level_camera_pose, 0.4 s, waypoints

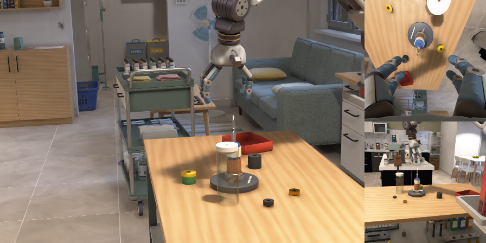R 110 303 1596, -6 98 20, -97 -1 -24, 95, tips 19 -56 147, 18 56 147, -18 56 147, -18 -55 147. Camera 572, -1 23 97, 100 3 0
R527576649494598520403499476095t500500500i500500500m500500500r500500500

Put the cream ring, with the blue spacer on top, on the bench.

R534584646496597523402500482096i500501500m500501500
